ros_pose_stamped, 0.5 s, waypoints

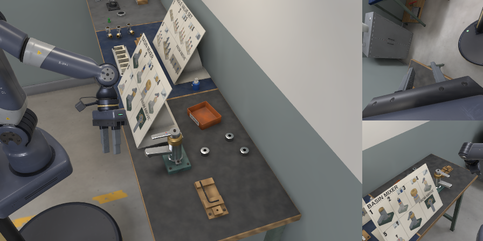R 209 -331 1114, -42 -48 -77, -17 87 -45, 44. Base. Camera -115 -950 1870, 51 51 -69, 70 -72 -1
pose: {position: {x: 0.2091, y: -0.3310, z: 1.1144}, orientation: {x: 0.029, y: -0.940, z: 0.249, w: 0.233}}
gripper: {position: 0.0438}
base: {forward: 0.0000, left: 0.0000, turn_left: 0.000}

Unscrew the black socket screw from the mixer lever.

pose: {position: {x: 0.2776, y: -0.3394, z: 1.1084}, orientation: {x: -0.241, y: -0.936, z: 0.186, w: 0.176}}
